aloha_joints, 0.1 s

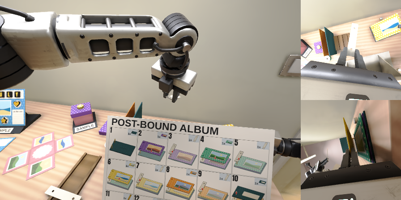R joints 53 62 -89 37 12 83 -35, 493 -441 854, 55 83 -13, -3 -14 -99, 4. L joints 114 -2 -94 77 -91 79 38, 492 -110 1079, 45 -11 -88, -63 -75 -23, 23. Torso joints 377. Base. Camera 130 -9 1275, 87 -8 -49, -9 -100 0
[1.995, -0.035, -1.642, 1.343, -1.583, 1.382, 0.658, 0.21, 0.917, 1.074, -1.552, 0.643, 0.214, 1.446, -0.615, 0.04, 0.377, 0.000, 0.000, 0.000]

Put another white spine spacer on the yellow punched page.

[1.995, -0.036, -1.642, 1.343, -1.583, 1.382, 0.658, 0.17, 0.925, 1.070, -1.561, 0.639, 0.197, 1.435, -0.602, 0.00, 0.377, 0.000, 0.000, 0.000]
